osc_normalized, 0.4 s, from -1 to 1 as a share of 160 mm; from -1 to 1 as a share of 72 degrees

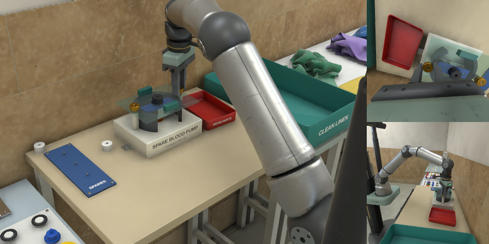R 635 -181 124, 0 0 -100, -38 93 0, 27. Camera -239 576 710, 64 -57 -52, -66 -75 1

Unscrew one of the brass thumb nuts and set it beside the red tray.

[0.002, 0.003, 0.000, 0.001, 0.000, 0.160, 0.99]
